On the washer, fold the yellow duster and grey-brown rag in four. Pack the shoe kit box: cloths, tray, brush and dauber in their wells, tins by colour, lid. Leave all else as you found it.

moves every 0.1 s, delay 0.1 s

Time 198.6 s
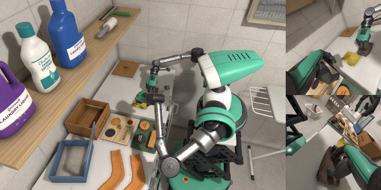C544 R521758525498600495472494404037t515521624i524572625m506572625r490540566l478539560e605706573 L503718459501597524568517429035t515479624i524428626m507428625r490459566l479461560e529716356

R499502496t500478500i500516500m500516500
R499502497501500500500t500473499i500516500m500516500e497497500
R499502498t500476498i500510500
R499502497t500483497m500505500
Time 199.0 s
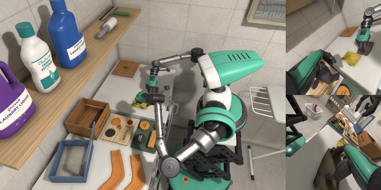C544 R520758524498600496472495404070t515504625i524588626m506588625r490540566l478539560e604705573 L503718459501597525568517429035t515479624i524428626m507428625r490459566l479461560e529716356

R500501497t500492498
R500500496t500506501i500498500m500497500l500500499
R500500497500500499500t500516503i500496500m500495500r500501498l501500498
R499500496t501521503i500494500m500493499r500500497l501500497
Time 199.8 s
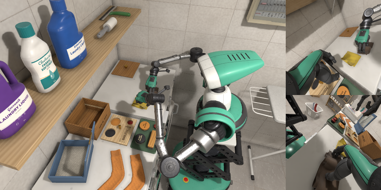C544 R520758522499600497472497404065t515506625i524586626m506585625r490540563l479539557e603705572 L503718459501597524568517429035t515479624i524428626m507428625r490459566l479461560e529717356

R499502497500500500500t500501499r500501498l500501498
R499502497t500501500l500501499
R500501497502500499500t500501500r500501500l500501501
R500501498504500499500i500499500m500499500r500500502l500500502
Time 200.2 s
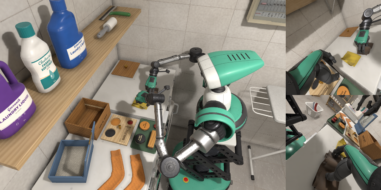C544 R519759520499600498472498404064t515506625i524585626m506584625r490541560l479540554e602705572 L503718459501597524568517429035t515479624i524428626m507428625r490459566l479461560e529717356

R500501499504500499500
R500500500r500500502l500499502
R500496500500500500500
R500491501498500500500t500499500r500500502
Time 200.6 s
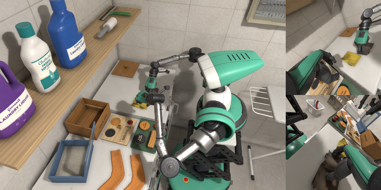C544 R519758520500600502472502404063t515506625i524585626m506584625r490541562l479540556e601704572 L503718459501597525568517429035t515479624i524428626m507428625r490459566l479461560e529717356

R500482501497500501500l500500501
R501476501t500495499i500508500m500509500r500500502l500500502
R501476500498500501500t500494499i500509500m500510500r500500502
R500482499498500500500
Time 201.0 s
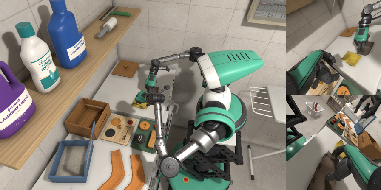C544 R519753520499600499472499404066t515505625i524586626m506585625r490541564l478539558e602703572 L503718459501597524568517429035t515479624i524428626m507428625r490459566l479461560e529717356

R500490500498500500500
hold
R500499500
hold
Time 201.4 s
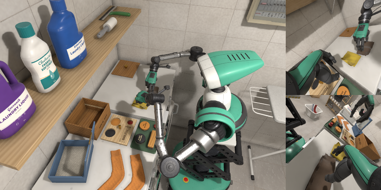C544 R519748520499600497472497404078t515500624i524593626m506593625r491541566l478539559e602703572 L503718459501597524568517429035t515479624i524428626m507428625r490459566l479461560e529717356

hold
R498500499t500508500i500495500m500494500
R496500497t500513500i500490500m500489500
R492500493t500514500i500489500m500488500
R489499491500499500500t500512500i500489500m500488500
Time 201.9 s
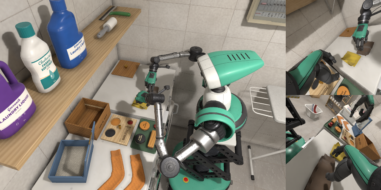C544 R518748519499600497472497404062t515509624i524586626m506586625r491541566l478539559e601703572 L503718459501597524568517429035t515479624i524428626m507428625r490459566l479461560e529717356

R487499489t500511500i500489500m500488500e484498495
R486499488t500509500i500488500m500489500e485498495
R485500487499500501500t500501500i500499500m500499500e484499494
R485500488t501505499i500497499m500497499r500500499l501500499
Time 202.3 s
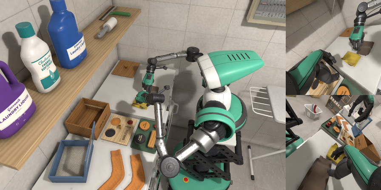C544 R513747515499600497473497404036t515521624i524572626m506572625r491541566l478539559e595702570 L503718459501597524568517429035t515479624i524428626m507428625r490459566l479461560e529717356

R485499488t500501500i500497500m500498500r499500500l501500501
R485499488t500503500
R485499487500499500500i500499500m500500501l500500501
R485500488t500507499i500497499m500497499r500500499l500500498
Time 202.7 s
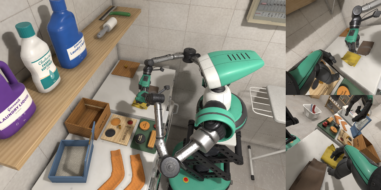C544 R507747510499600496473496404032t515523624i524570626m506570625r490541566l479539560e589703568 L503718459501597524568517429035t515479624i524428626m507428625r490459566l479461560e529716356

R485504488499500500500t500499500i500499500m500499500r500499500l500499500
R485509490499500501500t500503500i500497500m500497500l500500499
R487515492499500501500t500498501i500501501m500501501r500500501l500500501
R489519493499500501500i500501500
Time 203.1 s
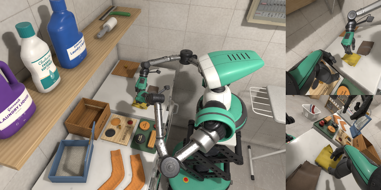C544 R500750506499600495474495403027t515526624i524568625m506568625r490540566l479539559e582704564 L503718459501597524568517429035t515479624i524428626m507428625r490459566l479461560e529716356

R493521495m500501500
R496518496t500499500
R498513498
R500508498
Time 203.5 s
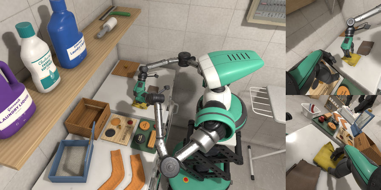C544 R498757503498600494474494404030t515525624i524569625m506569625r490540566l478539559e579708562 L503718459501597524568517429035t515479624i524428626m507428625r490459566l479461560e529716356

Re499499500
hold
hold
hold
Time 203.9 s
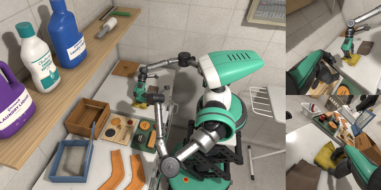C544 R498758503498600494474494404030t514524624i524569625m506569625r490540566l478539559e579708561 L503718459501597524568517429035t515479624i524428626m507428625r490459566l479461560e529717356

R500501499t501494500i500506500m500506500
R499501498t501486500i500511500m500512500
R499501497t501478500i500516500m500516500
R499501497501500500500t501474499i500516500m500516500
R500502497t501477498
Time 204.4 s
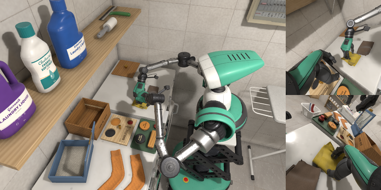C544 R497758502498600494474494404051t515514624i524580625m506580625r490540566l478539559e578708561 L503718459501597524568517429035t515479624i524428626m507428625r490459566l479461560e529717356

R500502497t501484498i500505500
R500501497500500499500t500492498
R500500497t500506501i500498500m500497500
R499500497t500516502i500495500m500495499r500500498l501500498
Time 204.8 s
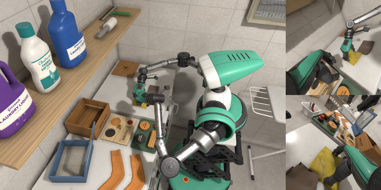C544 R497759501498600496474495403084t516492623i524590625m506590625r490540566l478539559e577708560 L503718459501597524568517429035t515479624i524428626m507428625r490459566l479461560e529717356

R499500497500500500500t500522502i500493500m500493499r500500497
R499500496501500500500t500518501i500494500m500494499l501500497
R500501496i500495500m500495500r500500497
R500501496i500496500m500495500r500500497l501500497
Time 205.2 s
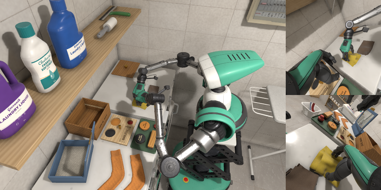C544 R497758500499600497474497403059t515510624i524584625m506584624r490540564l479539557e576707560 L503718459501597524568517429035t515479624i524428626m507428625r490459566l479461560e529717356

R499501497i500496500
R499501497i500497500m500497501r500501497l500501498
R499501497500500500500t500501500i500497500m500497501r500501499
R500501497503500499500r500501500l500501501
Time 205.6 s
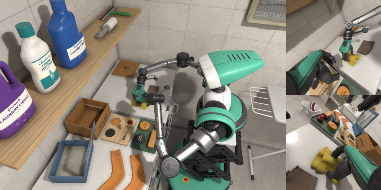C544 R496759499499600497474497403051t515513624i524579625m506579625r490540561l479539554e576707559 L503718459501597524568517429035t515479624i524428626m507428625r490459566l479461560e529717356

R500501498505500499500t500501500i500498500m500498500r500500502l500500502
Rr500500502
R500500500502500500500t500501500i500499500m500499500r500500502l500499502
R500496501500500500500t500501500i500499500m500499500r500500502
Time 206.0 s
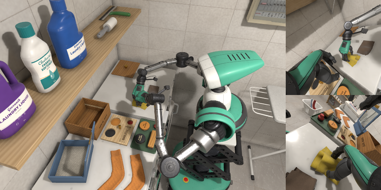C544 R496759498500600501474501403048t515514624i524577625m506576625r490541562l479540556e574706558 L503718459501597524568517429035t515479624i524428626m507428625r490459566l479461560e529717356

R500490501499500500500
R500482501498500500500i500499500m500499500l501500501e503492503
R501476500497500501500t500501500i500499500r500500501e502490503
R501474500497500501500t500497500i500507500m500507500r500500502l500500502
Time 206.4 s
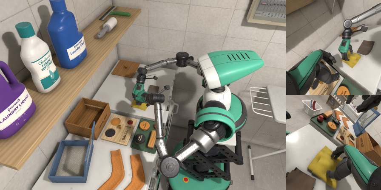C544 R496755498500600500474500403046t515515624i524576625m506575625r490541563l479539557e574705559 L503718459501597524568517429035t515479624i524428626m507428625r490459566l479461560e529717356

R500477500t500491500i500512500m500513500
R500485500499500500500t500489500i500514500m500514500r500500502
hold
hold
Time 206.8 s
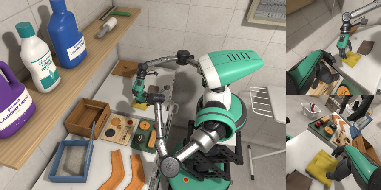C544 R496746498499600498474497403064t515508625i524586626m506586625r490541566l478539559e575702559 L503718459501597524568517429035t515479624i524428626m507428625r490459566l479461560e529717356

hold
hold
R503496506500503500500t500507500i500495500m500494500 Lt500504500i500496500m500496500
R506490515500508500500t500512500i500489500m500489500
R512481528499515500500t500512500i500488500m500488500 Lt500503500i500497500m500497500
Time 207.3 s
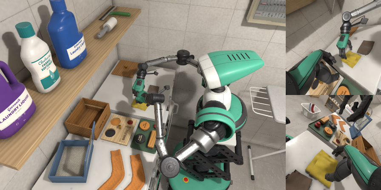C544 R497746499499600497473497404070t515505624i524589625m506589625r490540566l478539559e576702560 L503718459501597524568517429037t515479624i524427626m507427625r490459566l479461560e529717356

R517475537499520500500t500504500i500494500m500497500
R521470544500524500500t500504500m500498500r500500499e546485524
R523468546500526500500t500499500i500498500m500498500r500499500e548484521
R524470544500527500500t500503500i500496500m500495500e549486517 L501500501500501500500
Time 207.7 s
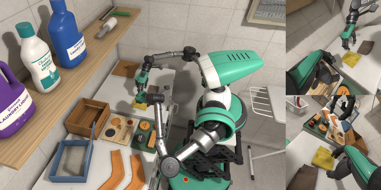C544 R502737512498600497450497414050t515515625i524579626m506580625r490540566l478539559e590698568 L503718459501597525568517429042t515482624i524424626m507424625r490459566l479461560e529717356

R525475541500529500500i500498500m500499500r499500500 L501501505499502500500
R528480536500531499500t500509499i500496499m500497499r500501498l501500499 L503501516498506501500
R530486532500532499500t500501500i500499500m500499500r500501500l501500501 L505503528497511501500
R531489529500533499500t500504500i500496500m500496500r500500499l501500500 L508504543495518501500
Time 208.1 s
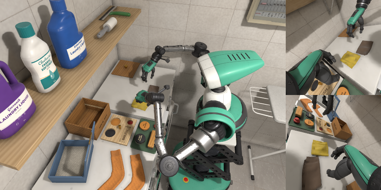C544 R513727529497600498420497440043t515518624i524576625m506576625r490540566l478539559e610694574 L504718462502597523565517426042t515482624i524424626m507424625r490459566l479461560e528717358

R531489528500533499500t500498500i500501500m500500501r500500501l500500501 L509506554493522501500
R531490528499534498500 L511507561493524501500
R531489528499534498500i500502500 L512507562493525501500
R531489527500534499500 L513509561494524502500
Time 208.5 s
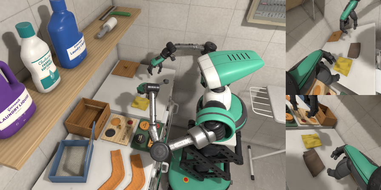C544 R525723540498600499402498482040t515520624i524575625m506575626r490540566l479539559e627695574 L507720481506599514542510410042t515482624i524424626m507424625r490459566l479461560e519717379

R531489527500533499500 L513513560495523502500
R531489527500533498500 L514519558496520502500
R531490527500533498500 L515524555496518503500
R530490526500532498500 L516529553497517503500
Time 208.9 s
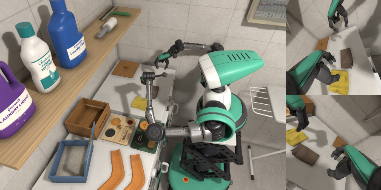C544 R538718551498600500404499529041t515519624i524575625m506575626r490540566l479539560e639696572 L513726505507600503511503401042t515482624i524424626m507424625r490459566l479461560e517715403

R528491525500530499500 L516530553498517503500e512498548
R521493519500523498500 L517531552498516503500e514492547
R514495513500516498500 L517530551498516503500e516483545
R507497506500508499500 L514526544499514503500e517479541
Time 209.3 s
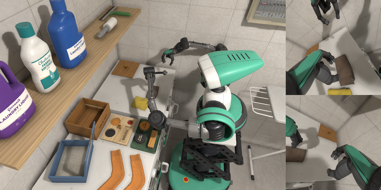C544 R549715561499600500423499564041t515519624i524575625m506575626r490540566l479539560e645696570 L520738526503600497488497401042t515482624i524424626m507424625r490459566l479461560e522713423

L510521535499511502500e518481534
R501500500500500499500 L506513522500506502500e513488522
R500500499 L503506511501503501500e506493511
L500502503
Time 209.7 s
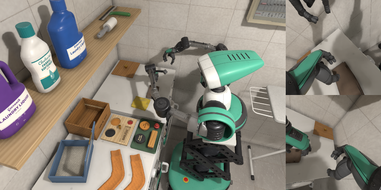C544 R550714563500600500428500570041t515519624i524575625m506575626r490540566l479539560e645696570 L525746540499600494472494404042t515482624i524424626m507424625r490459566l479461560e529706438

R499499499
L500500500
hold
hold
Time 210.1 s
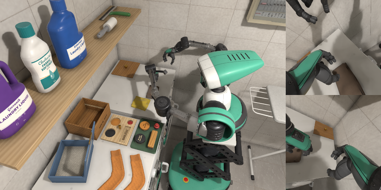C544 R550714563501600500428501569041t515519624i524575625m506575626r490540566l479539560e644696570 L525747541499600495471495404042t515482624i524424626m507424625r490459566l479461560e529705439

L500504500500499500500
L499509500500498500500e499499498
L498517500500497500500e498499497
L497520500500496500500e498498497
L498521500e499500498
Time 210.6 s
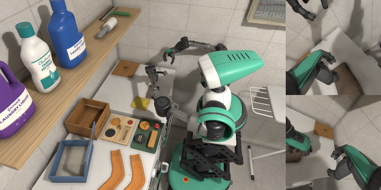C544 R550714563501600500428501569041t515519624i524575625m506575626r490540566l479539560e644696570 L524750541499600495473495404042t515482624i524424626m507424625r490459566l479461560e529705438

L499517500500498500500
L500513500
L500508499
L500503500
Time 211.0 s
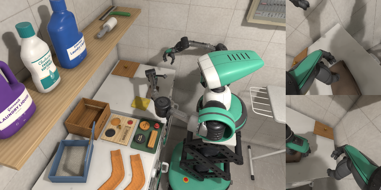C544 R550714563501600500428501569041t515519624i524575625m506575626r490540566l479539560e644696570 L524758541499600495476494403042t515482624i524424626m507424625r490459566l479461560e529706438

hold
hold
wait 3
L500501499
L500503499
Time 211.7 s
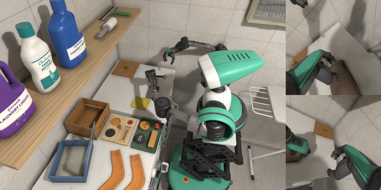C544 R550714563501600500428501569041t515519624i524575625m506575626r490540566l479539560e644696570 L524759541499600495476495403042t515482624i524424626m507424625r490459566l479461560e529706438

hold
L500501500
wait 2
L500502500t500494500i500506500m500505500
L500503500
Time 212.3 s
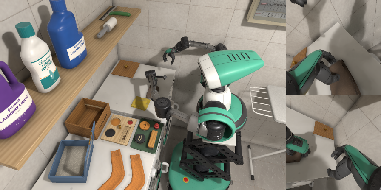C544 R550714563501600500428501569041t515519624i524575625m506575626r490540566l479539560e644696570 L524759541499600495476495403042t515482624i524425626m507424625r490459566l479461560e529707438

Lt500494500
Lt500495500i500507500m500505500
Lt500496500m500505500
Lt500495500i500507500m500505500
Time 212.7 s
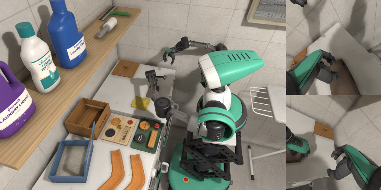C544 R550714563501600500428501569041t515519624i524575625m506575626r490540566l479539560e644696570 L524759541499600495476495403032t515476625i524429626m507430625r490459566l479461560e529707438

Lt500495500i499508499m500505500
Lt500495500i499508499m500505500
Lt500495499i500507499m500505500
Lt500494500i500505500m500505500
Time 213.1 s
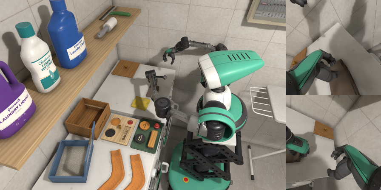C544 R550714563501600500428501569041t515519624i524575625m506575626r490540566l479539560e644696570 L524759541499600495476495403020t515472625i524437625m507436625r490459566l479461560e529707438

Li500504500m500505500
Lt500495500i500505500m500505500
Lt500493500i500505500m500505500
Lt500492499i500505500m500505500
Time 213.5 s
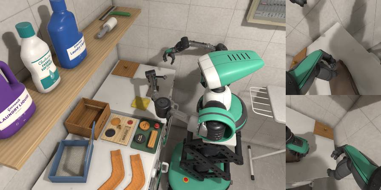C544 R550714563501600500428500569041t515519624i524575625m506575626r490540566l479539560e644696570 L524759541499600495477494403011t515468625i524442625m507442625r490459566l479461560e529706438

Lt500497499i500506500m500506500
Li500506500m500506500
Li499507498m500507499
Lt501496499
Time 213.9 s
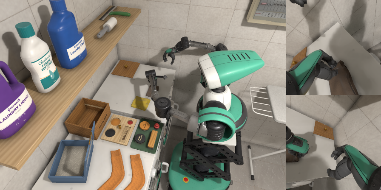C544 R550714563501600500428501569041t515519624i524575625m506575626r490540566l479539560e644696570 L524759541499600495476495403005t514467625i525447626m507447626r490459566l479461560e529706438

Lt501490498m499504498r500500499l500500499
Lt502484496i499504499m499505497r500500497l500500497
Lt502480494i498505498m499506496
Lr500500497
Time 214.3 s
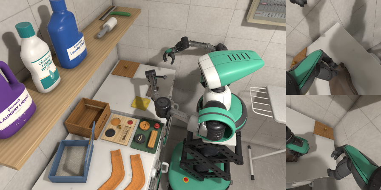C544 R550714563501600500428501569041t515519624i524575625m506575626r490540566l479539560e644696570 L524759541499600495476495403002t514468625i524452625m507450626r490459565l479461558e529706438

Lr500500497l501499498
Lt502482495l501499498
L499499499r500500497l501499498
L498493497r500500497l500500498
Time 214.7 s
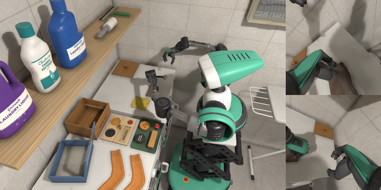C544 R550714563501600500428501569041t515519624i524575625m506575626r490540566l479539560e644696570 L524759541499600495476495403002t514467625i523450626m507450625r490459561l479460555e529706438

L496481494l500500498
L494466490r500499497l500500498
L493455487i498508497l500499498e491476488
L492450486e492467487
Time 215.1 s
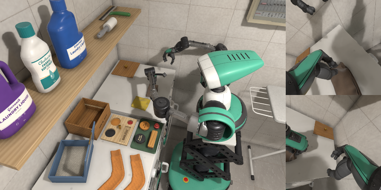C544 R550714563501600500428501569041t515519624i524575625m506575626r490540566l479539560e644696570 L522750538499600495477495403000t514465625i523450626m507450625r490459558l479460553e527704435

Re499503500 L491449486m499507497r500499498l500499499e494466488
L492449486l500499499e496475490
L491449485r500499499
L491449485500500500500r499499499
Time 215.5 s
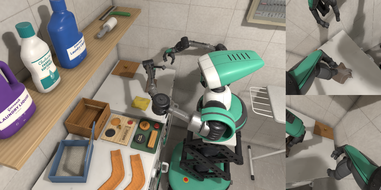C544 R550714563501600500428501569041t515519624i524575625m506575626r490540566l479539560e644697570 L518730533499600495477495403000t514465625i523451625m507450625r490458556l478458551e524692431

L489453482501498500500
L486458477502494500500
L480467468503488500500
L475477459504482500500e486487450
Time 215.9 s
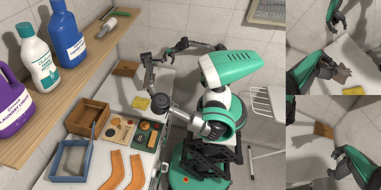C544 R550714563501600500428501569041t515519624i524575625m506575626r490540566l479539560e644697570 L513712525499600497482497402000t514465625i523451625m507450625r490457556l478458551e522685425

L471484453505477500500t502483495e487490441
L470487451506475501500
L470488451506475501500
L470487452506475501500i498508497
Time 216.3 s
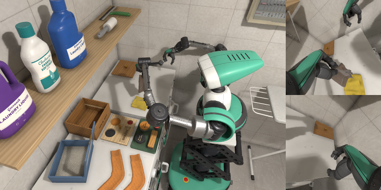C544 R550714563501600500428501569041t515519624i524575625m506575626r490540566l479539560e644697571 L501705507498600504513505401000t514465625i523451625m507450626r490457556l478458551e517681403

L469488451506475501500
L469489451506475501500e508495451
L468491452506474502500m498508496
L468493453505473504500
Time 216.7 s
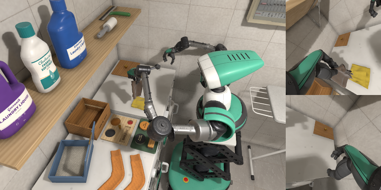C544 R550714563501600500428501569041t515519624i524575625m506575626r490540566l479539560e644697571 L489701488493599512546514412000t514465625i524451625m507450626r490457556l478458551e518680382

L467497454505473505500
L465497455504472506500
L465498455504472506500e511500475
L465498455504472506500e510499479
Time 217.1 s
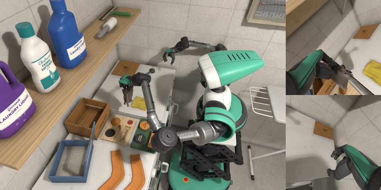C544 R550714563501600500428501569041t515519624i524575625m506575626r490540566l479539560e644697570 L474699470481597514574524437000t513465625i524451625m506450626r490457556l478458551e522680368

L464498459504474506500e507501484
L463498467504477505500e502502493
L460499480502483504500e497501505
L457500494501490503500e492501516
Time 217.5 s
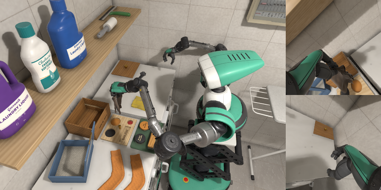C544 R550714563501600500428501569041t515519624i524575625m506575626r490540566l479539560e644697570 L459698454470595512589532467000t513465625i524452625m506450626r490457556l478458551e525680362

L455499506e489498524
L454499512500499501500
L458503513
L464510512
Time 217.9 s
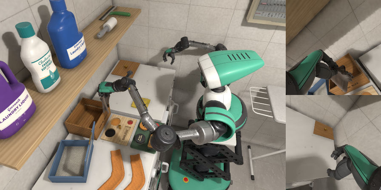C544 R550714563501600500428501569041t515519624i524575625m506575626r490540566l479539560e644696570 L441698456468594510590534472000t513465625i524452625m506450626r490457556l478458551e522680370

L474519509
L485529505
L493537502
L498540501e498514497
